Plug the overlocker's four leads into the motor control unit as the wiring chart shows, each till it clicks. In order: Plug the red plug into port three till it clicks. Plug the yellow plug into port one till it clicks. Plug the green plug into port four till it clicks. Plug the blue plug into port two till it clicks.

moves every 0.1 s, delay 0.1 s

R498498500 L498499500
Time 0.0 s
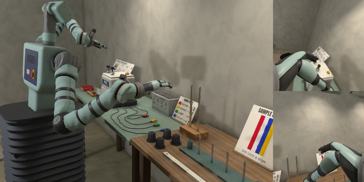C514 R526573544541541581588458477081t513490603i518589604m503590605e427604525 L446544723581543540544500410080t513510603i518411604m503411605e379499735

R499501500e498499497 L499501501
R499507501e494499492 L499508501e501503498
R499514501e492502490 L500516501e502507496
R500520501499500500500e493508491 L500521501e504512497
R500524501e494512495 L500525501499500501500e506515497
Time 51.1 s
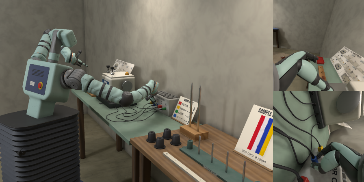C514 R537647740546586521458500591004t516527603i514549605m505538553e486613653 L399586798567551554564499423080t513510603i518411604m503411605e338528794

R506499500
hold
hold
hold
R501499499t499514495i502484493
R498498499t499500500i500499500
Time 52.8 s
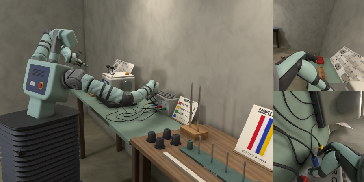C514 R537647741546586521458500591027t513512604i513567606m505537561e486613652 L400586798567551554564499423080t513510603i518411604m503411605e338528794

R487479493t499486500i500514500m500500501
R483474490t500483499i500516499
R479469485t500485499i500514498
R476466481
R476467479
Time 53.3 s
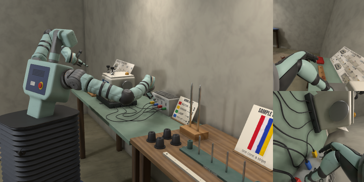C514 R528634735547586521458500591058t513492604i513587604m505537562e486604640 L400586798567551554564499423080t513510603i518411604m503411605e338528794

R477469478
R479473480
R482477483
R486482487
R489486490
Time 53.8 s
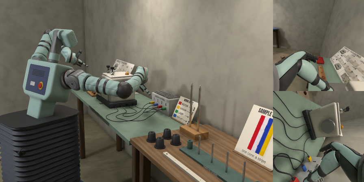C514 R517620724547586521458500591060t513490603i513589604m505537562e483591627 L400586798567551554564499423080t513510603i518411604m503411605e338528794

R492491494
hold
R499497499
hold
hold
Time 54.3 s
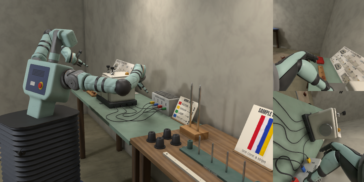C514 R515617723546586521458500591060t513490603i513589604m505537562e483589625 L400586798567551554564499423080t513510603i518411604m503411605e338528794

hold
hold
hold
hold
hold
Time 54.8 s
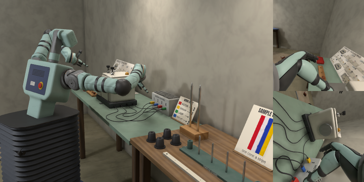C514 R515617723546586521458500591060t513490603i513589604m505537562e483589625 L400586798567551554564499423080t513510603i518411604m503411605e338528794

hold
hold
hold
hold
hold
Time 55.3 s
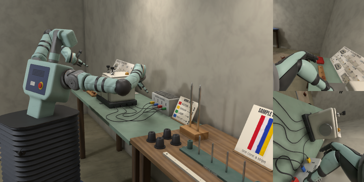C514 R515617723546586521458500591060t513490603i513589604m505537562e483589625 L400586798567551554564499423080t513510603i518411604m503411605e338528794

done
